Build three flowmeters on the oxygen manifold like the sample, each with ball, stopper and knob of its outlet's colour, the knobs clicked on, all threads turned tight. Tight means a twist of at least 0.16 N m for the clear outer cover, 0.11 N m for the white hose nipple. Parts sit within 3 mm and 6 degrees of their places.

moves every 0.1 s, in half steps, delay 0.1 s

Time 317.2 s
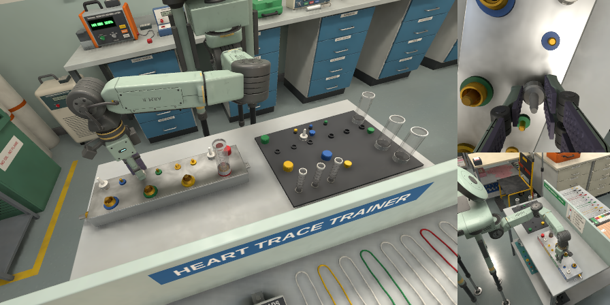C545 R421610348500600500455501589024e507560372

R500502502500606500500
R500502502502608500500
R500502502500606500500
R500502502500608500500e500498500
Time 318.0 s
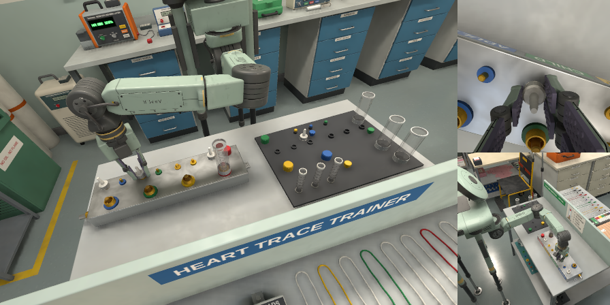C545 R420610348500600499588500547024e507563371

R500502502500608498500
R500502502500608498500e502492502
R502500500500608500500e502484502
R502500500500602500500
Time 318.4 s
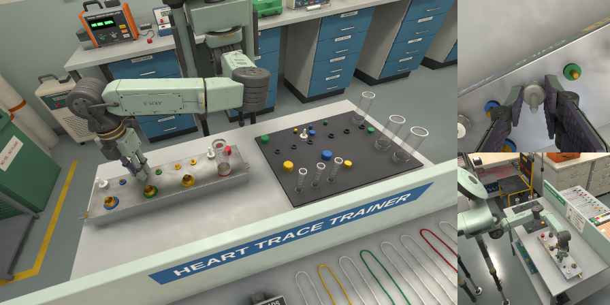C545 R420610348500600500596500471024e506564371

R502500500500564498500
R502500500500526498500
hold
hold
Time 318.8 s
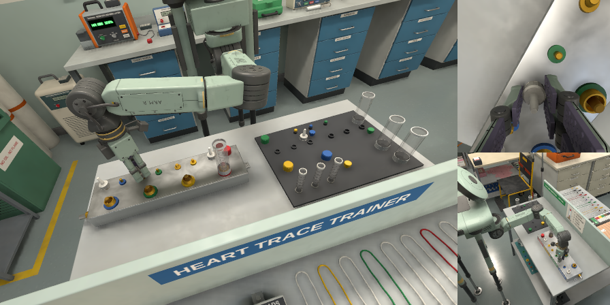C545 R420610348500600500571500429024e507564371

R502500500500500500510
hold
hold
hold
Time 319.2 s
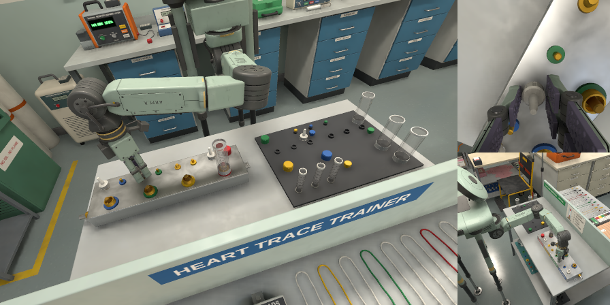C545 R421610348500600500570500429032e507564371

R500500500500492498500
R500500500500454500500
R500500500500412500500
R500500500500390500500
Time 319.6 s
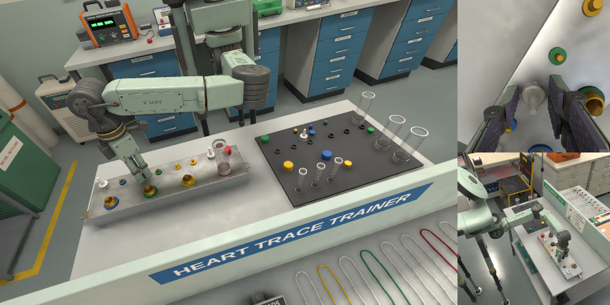C545 R420610348500600500579500439034e507563371

R498500500500386500500
R500500500500388500500
R500500500500384500500
R500500500500386502500
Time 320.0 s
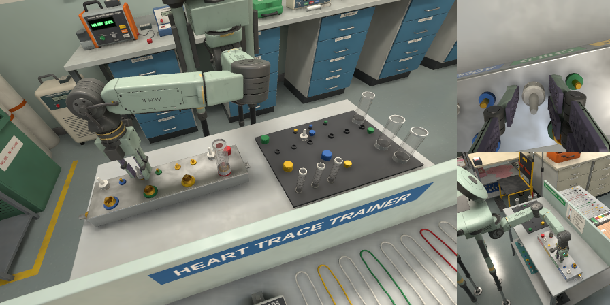C545 R420610348501600500599500514034e507560372

R500500500500386500500
R500500500500386500500
R498500500500386500500
R500500500500386500500
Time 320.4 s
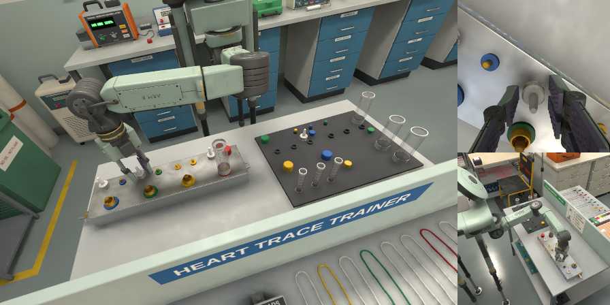C545 R421610348500600500565500576034e507556373

R500500500500388502500
R502500500500386500500
R500500500500388500500
R500498500500388500500
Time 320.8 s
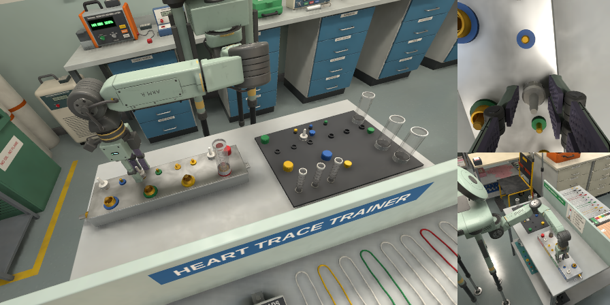C545 R421610348500600500477500597034e507551374

R500500500500386500500e500498502
R500500500500386500500
R500502500500386500500e500496502
R500498500500386500500e502504498
